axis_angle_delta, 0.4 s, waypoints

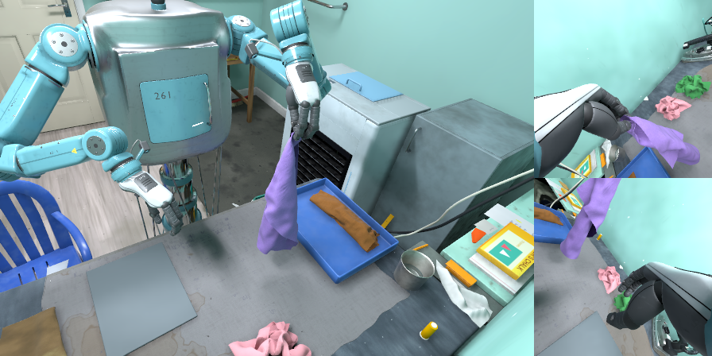R 436 -154 253, 15 7 -99, 90 41 17, 45, tips 15 17 125, 21 77 126, 4 77 126. L 520 128 481, 7 -1 -100, -99 12 -7, 0, tips 15 -45 122, 23 -55 125, 4 -55 125. Base. Camera 945 -253 814, -62 46 -64, 53 84 9

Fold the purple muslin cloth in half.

right position: -1.0 0.8 -3.6; rotation: 0.39 -0.92 0.00 5.2; gripper: 4.5; thumb: 0.0 0.0 0.0; index: 0.0 0.0 0.0; middle: 0.0 0.0 0.0
left position: 0.3 -1.3 2.8; rotation: -0.09 -0.89 0.45 8.2; gripper: 0.0; thumb: 0.3 -1.6 -0.7; index: -0.2 1.3 -0.5; middle: 0.0 0.6 -0.3
base: 0.0 0.0 0.0
